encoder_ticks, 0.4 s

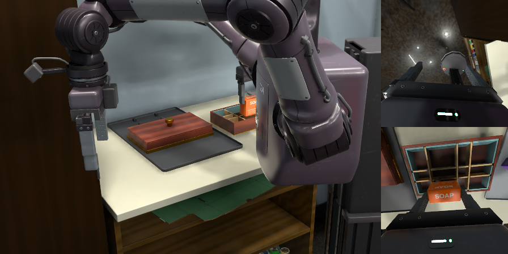R joints -52 146 -100 111 66 23 -4, 69 -614 114, 0 0 -100, -86 -51 0, 79. L joints 159 27 -141 95 -81 56 135, 464 227 330, 0 0 -100, 0 -100 0, 110. Torso joints 702. Base. Camera 299 992 682, 0 -92 -39, -100 2 -4
1455,3707,911,3312,2799,2314,2006,79,3854,2357,449,3135,1128,2680,3585,110,702,0,0,2048

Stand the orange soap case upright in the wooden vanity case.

1485,3673,985,3315,2695,2282,1976,76,3854,2359,450,3137,1129,2678,3587,110,703,0,0,2048
